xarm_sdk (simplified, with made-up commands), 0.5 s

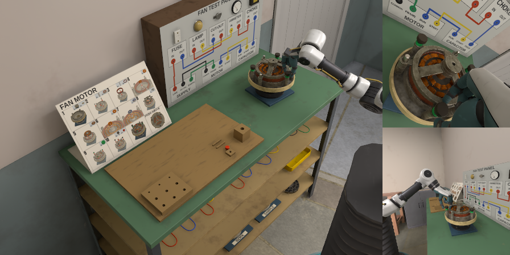R 496 -494 156, -1 -1 -100, 78 -63 0, 14, tips 15 25 124, 15 67 125, 7 43 70, -10 41 60, -22 40 55. Base. Camera 212 905 1098, 36 -65 -67, -89 -45 -4
arm.set_servo_cartesian([495.8, -493.6, 155.9, -179.8, 0.7, 51.1])
arm.set_gripper_position(128)
arm.move_thumb(14.7, 25.3, 124.3)
arm.move_index(15.3, 67.0, 124.9)
arm.move_middle(6.8, 42.6, 69.6)
arm.move_ring(-10.2, 40.9, 60.4)
arm.move_little(-21.9, 40.3, 54.8)
base.move(0.0, 0.0, 0.0)

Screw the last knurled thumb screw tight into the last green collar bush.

arm.set_servo_cartesian([495.3, -492.2, 156.9, -179.7, 0.1, 103.9])
arm.set_gripper_position(138)
arm.move_thumb(14.8, 25.0, 124.3)
arm.move_index(15.1, 67.0, 124.9)
arm.move_middle(6.1, 43.1, 73.5)
arm.move_ring(-10.0, 39.6, 65.4)
arm.move_little(-21.0, 38.7, 59.0)
base.move(-0.1, -0.1, 0.0)
